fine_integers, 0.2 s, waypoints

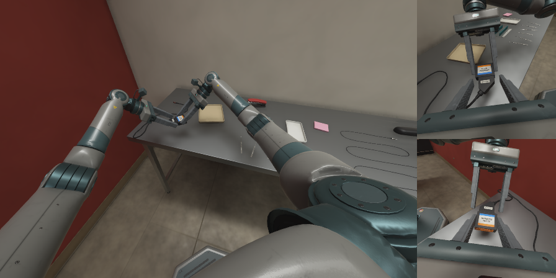R 749 -208 970, 5 74 -67, 100 -6 0, 60. L 750 -160 973, -5 -76 -64, -100 6 0, 76. Camera 129 -41 1431, 62 -34 -70, -48 -88 0
74930,-20831,96992,-17912,-16795,-7933,5959,74991,-15956,97348,16401,-17498,7632,7600

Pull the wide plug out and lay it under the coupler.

74922,-20834,97006,-17922,-16696,-7939,4952,75038,-16099,97107,16435,-17475,7641,7600
